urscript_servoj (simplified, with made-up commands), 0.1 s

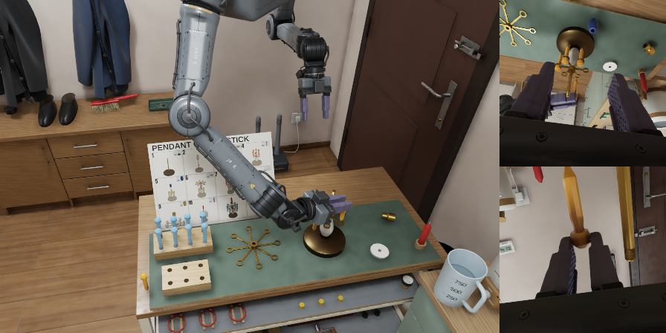R joints 2 33 -32 62 -28 39 9, 443 -202 226, 58 79 -20, -80 59 0, 19. L joints -19 19 -42 129 -11 -79 8, 254 6 354, 27 -31 -91, 75 66 0, 60. Torso joints 771. Base. Camera 592 -1057 1016, -37 69 -63, 87 49 2
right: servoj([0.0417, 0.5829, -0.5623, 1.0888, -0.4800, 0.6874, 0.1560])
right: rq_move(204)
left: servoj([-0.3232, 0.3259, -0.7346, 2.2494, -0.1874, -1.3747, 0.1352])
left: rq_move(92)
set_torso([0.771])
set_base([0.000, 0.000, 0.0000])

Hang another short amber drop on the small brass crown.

right: servoj([0.0672, 0.5624, -0.5899, 1.0264, -0.4742, 0.7196, 0.1316])
right: rq_move(228)
set_base([0.000, 0.000, -0.0002])
